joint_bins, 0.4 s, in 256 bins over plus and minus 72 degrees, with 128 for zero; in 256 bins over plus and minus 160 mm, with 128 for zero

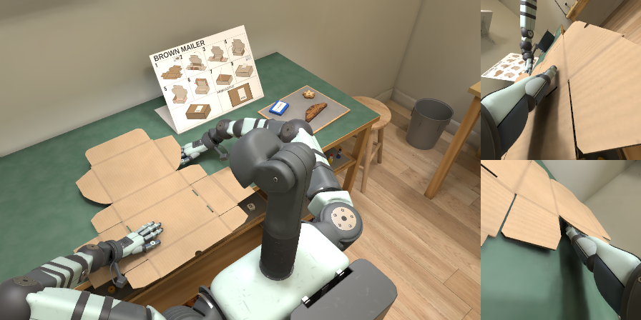R joints 105 27 37 60 -8 -36 -73, 658 -147 772, 11 20 -97, 50 84 23, 25, tips 47 87 62, 22 121 82, 3 128 86, -15 122 82. L joints 133 47 15 118 -10 -18 -95, 436 152 765, 8 -24 -97, -29 92 -25, 28, tips 47 -87 63, 22 -123 79, 4 -133 81, -15 -124 79. Torso joints 564. Base. Camera -223 311 1753, 57 -44 -70, -61 -79 1

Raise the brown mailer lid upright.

126 129 130 129 124 129 126 77 128 128 128 128 128 128 128 129 127 128 128 128 128 128 128 128 128 128 128 42 128 128 128 128 129 129 128 128 128 128 128 129 128 128 128 128
